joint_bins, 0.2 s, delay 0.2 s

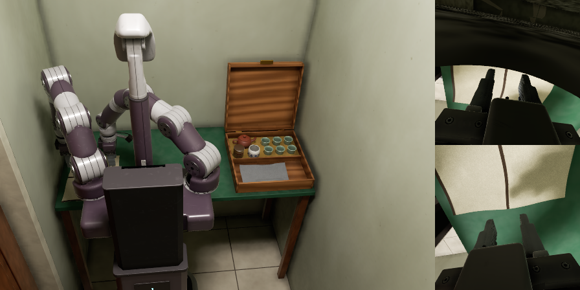R joints -48 49 17 76 0 38 -42, 382 165 108, 1 0 -100, 100 0 1, 40. L joints 24 34 22 106 1 18 65, 386 337 107, 0 0 -100, 100 -1 0, 40. Torso joints 734. Base. Camera -944 -53 1350, 74 -13 -66, -13 -99 6

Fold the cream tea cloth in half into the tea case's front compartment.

128 135 130 124 128 123 128 108 129 136 131 123 128 122 127 110 128 128 128 128
